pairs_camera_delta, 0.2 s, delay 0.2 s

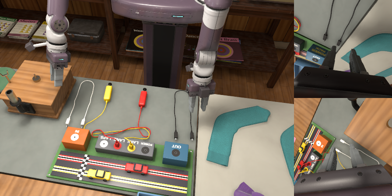R -346 -68 934, -20 84 50, -56 -52 65, 37. L 196 37 956, -1 81 58, 98 -10 15, 38. Base. Camera 891, 0 -63 -78

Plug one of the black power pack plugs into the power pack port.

R: position x=+0 y=+0 z=+0 rotation rx=+0.2 ry=+0.0 rz=+0.1 | L: position x=-19 y=+50 z=+27 rotation rx=-5.3 ry=+11.7 rz=+8.6
